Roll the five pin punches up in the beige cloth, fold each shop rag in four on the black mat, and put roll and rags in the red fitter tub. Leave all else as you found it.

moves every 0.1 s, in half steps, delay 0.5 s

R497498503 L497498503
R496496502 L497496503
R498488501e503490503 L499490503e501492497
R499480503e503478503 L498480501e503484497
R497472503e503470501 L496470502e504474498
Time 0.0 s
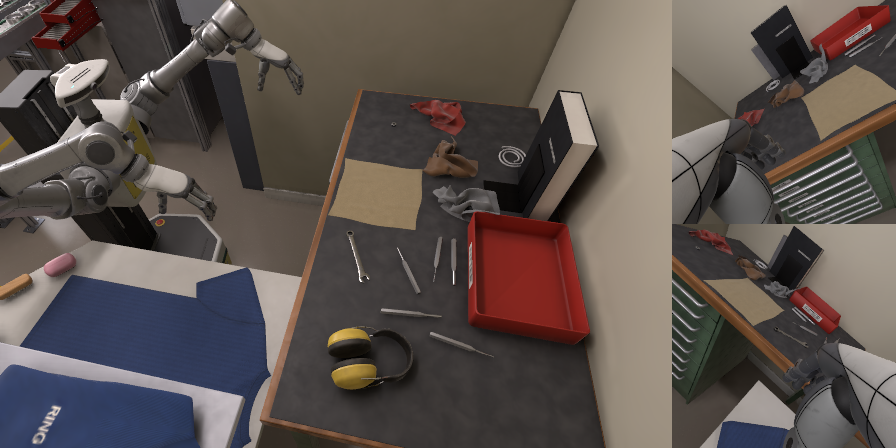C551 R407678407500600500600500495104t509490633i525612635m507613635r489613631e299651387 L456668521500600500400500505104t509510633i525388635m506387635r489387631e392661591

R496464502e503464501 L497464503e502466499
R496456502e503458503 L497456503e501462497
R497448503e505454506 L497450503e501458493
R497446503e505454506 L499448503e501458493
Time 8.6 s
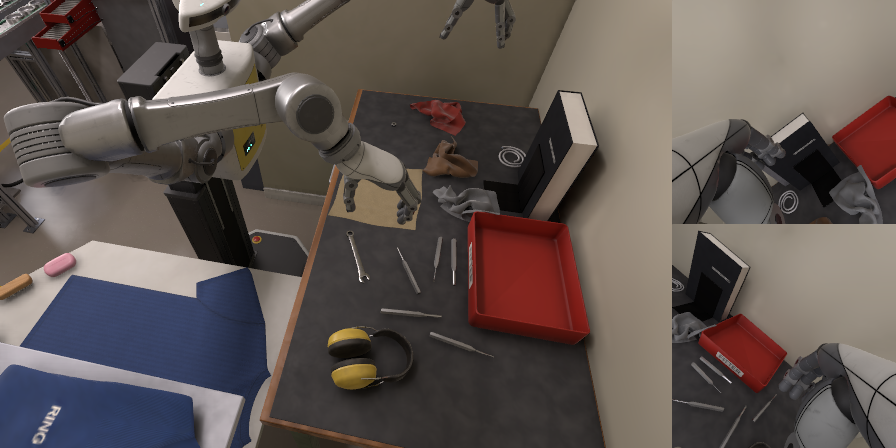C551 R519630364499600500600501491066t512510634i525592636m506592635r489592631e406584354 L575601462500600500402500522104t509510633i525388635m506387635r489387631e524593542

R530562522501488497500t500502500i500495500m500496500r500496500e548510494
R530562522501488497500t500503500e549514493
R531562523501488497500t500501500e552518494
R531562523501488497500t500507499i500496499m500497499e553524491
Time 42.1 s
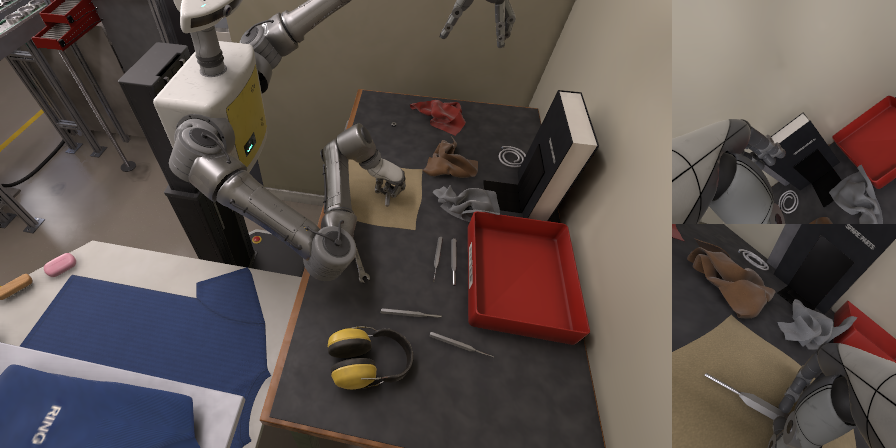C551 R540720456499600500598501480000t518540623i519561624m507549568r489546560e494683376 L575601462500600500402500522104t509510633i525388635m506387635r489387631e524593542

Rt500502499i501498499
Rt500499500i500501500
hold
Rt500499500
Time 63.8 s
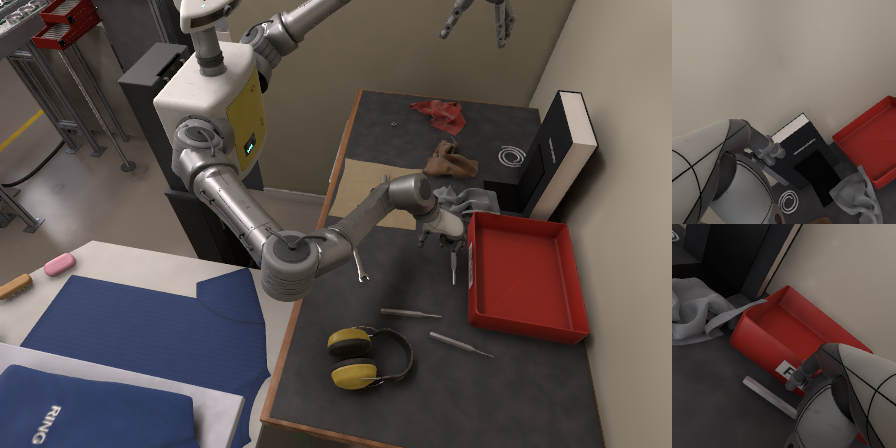C551 R569710400500600500598500481061t510498634i516604636m507547580r489543571e476649346 L575601462500600500402500522104t509510633i525388635m507387635r489387631e524593542

R508512498
R506514499
R504518500
R501520502
R499518503
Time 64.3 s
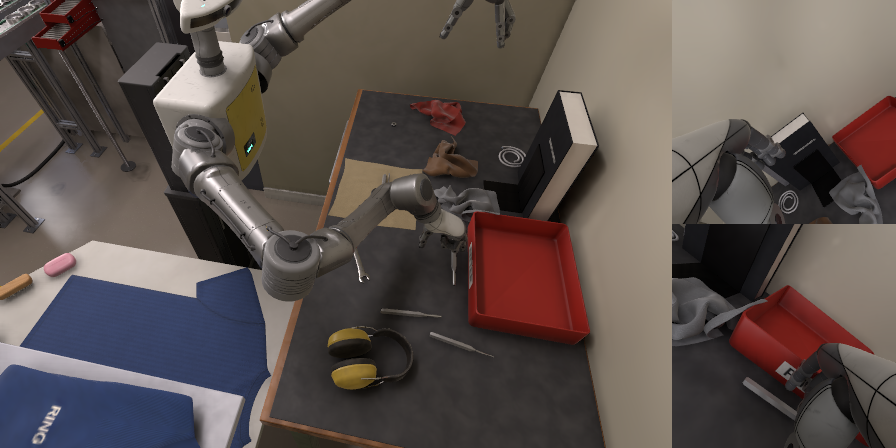C551 R571711400500600500598500481061t510498634i516604636m507547580r489543571e477649347 L575601462500600500402500522104t509510633i525388635m506387635r489387631e524593542

R496514502
R496508502
R498504501
hold
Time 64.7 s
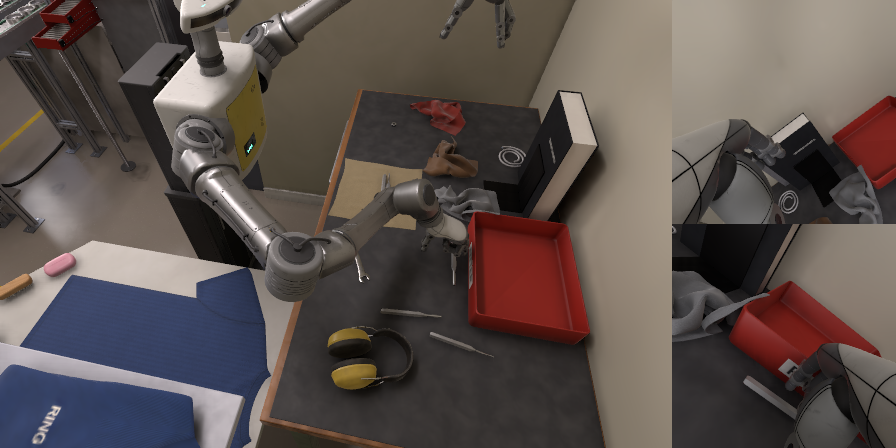C551 R572716400500600500598500481061t510498634i516604636m507547580r489543571e478652348 L575601462500600500402500522104t509510633i525388635m506387635r489387631e524593542

hold
hold
R495496502
R491496504e500494500
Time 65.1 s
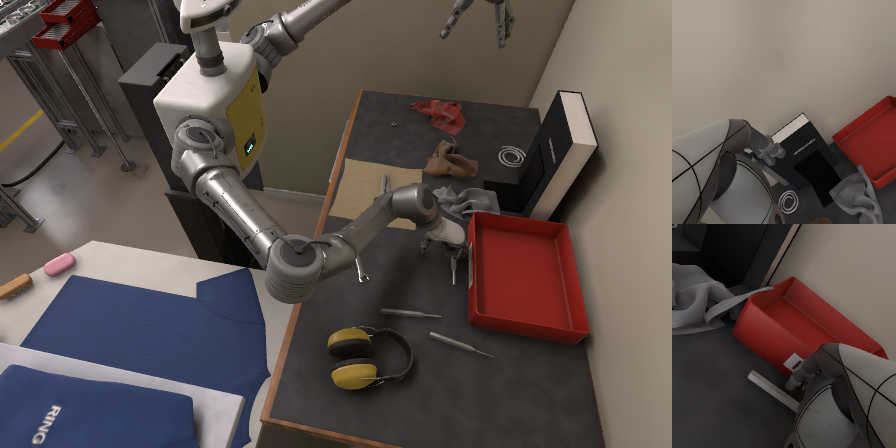C551 R572718400500600500598500481061t510498634i516604636m507547580r489543571e478654348 L575601462500600500402500522104t509510633i525388635m506387635r489387631e524593542

R488498503
R485498505
R483498506
R485498505
R485498505
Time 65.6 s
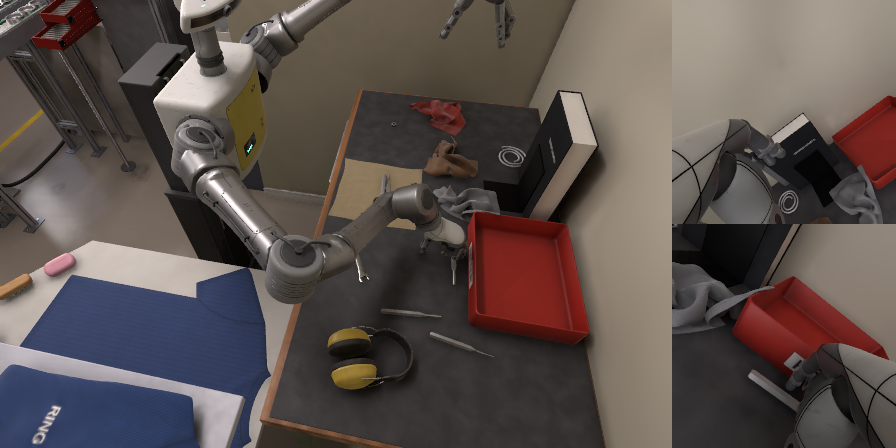C551 R571718400500600500598500481061t510498634i516604636m507547580r489543571e477653348 L575601462500600500402500522104t509510633i525388635m507387635r489387631e524593542

R485498505
R485498505
R485498505
R486498504
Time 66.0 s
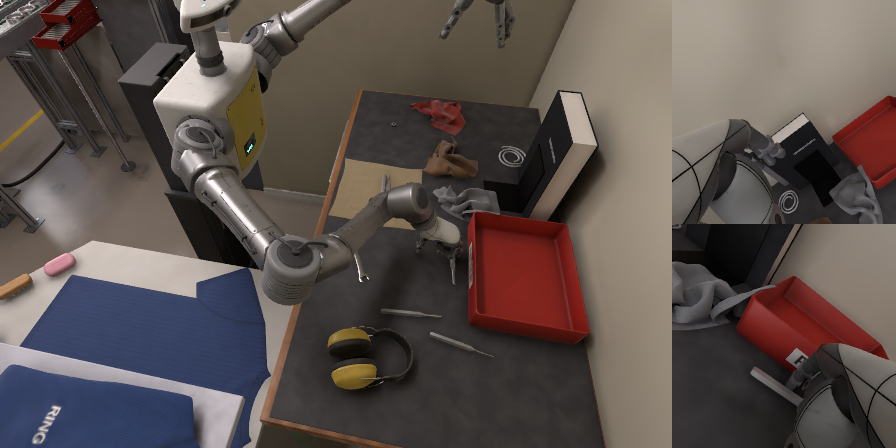C551 R568718400500600500598500481061t510498634i516604636m507547580r489543571e476653347 L575601462500600500402500522104t509510633i525388635m506387635r489387631e524593542

R488498503
hold
hold
hold
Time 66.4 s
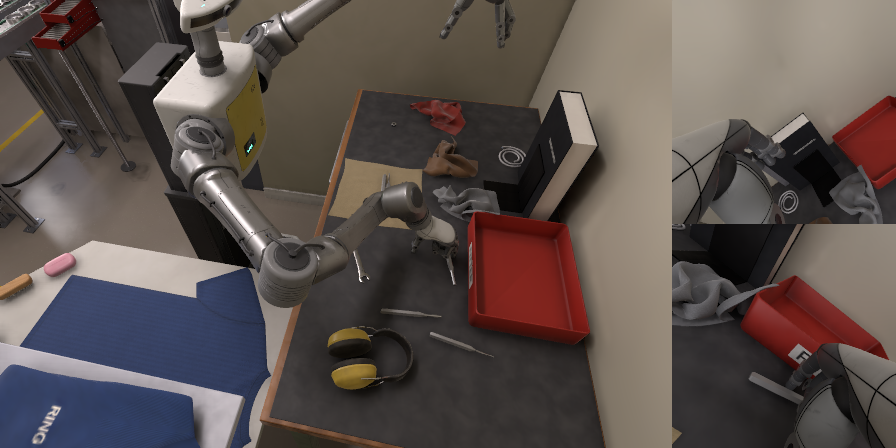C551 R566718401500600500598500481061t510498634i516604636m507547580r489543571e475653345 L575601462500600500402500522104t509510633i525388635m506387635r489387631e524593542

R501498502t500503500
R505496502t501506500
R507496501t501509499
R507496501t502510496
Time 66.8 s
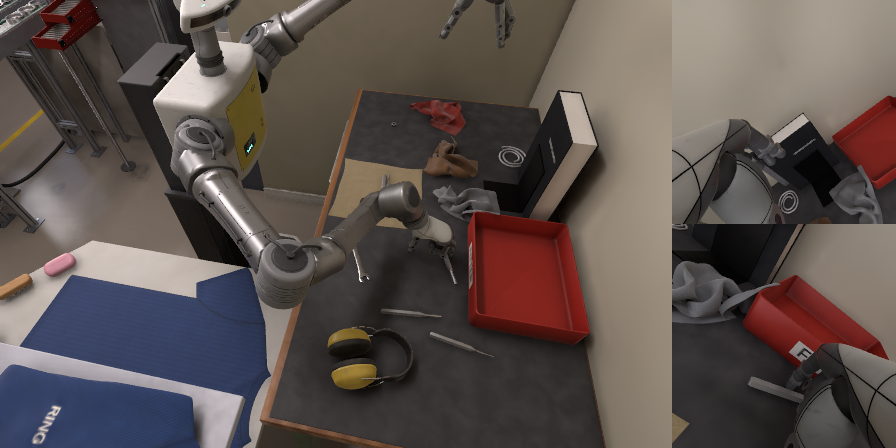C551 R564718401500600500598500481061t510498634i516604636m507547580r489543571e474653345 L575601462500600500402500522104t509510633i525388635m506387635r489387631e524593542

R504496500t502511493
R504496500t503511490i500501500
R506498499t502510492
R507498501t502510495
R505496502t501508498
